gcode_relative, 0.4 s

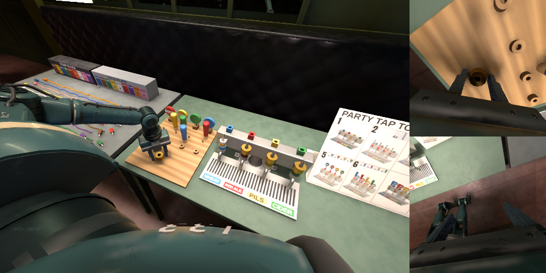R 309 -368 384, 0 0 -100, 0 -100 0, 110. L 373 440 28, 0 0 -100, 82 -57 0, 47. Base. Head 32 45. Camera 99 43 586, 60 37 -71, 52 -85 0

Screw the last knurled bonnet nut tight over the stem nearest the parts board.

T2 G91 G1 X0.1 Y-0.1 Z-0.3 A0.0 B0.0 C0.0 S28.5
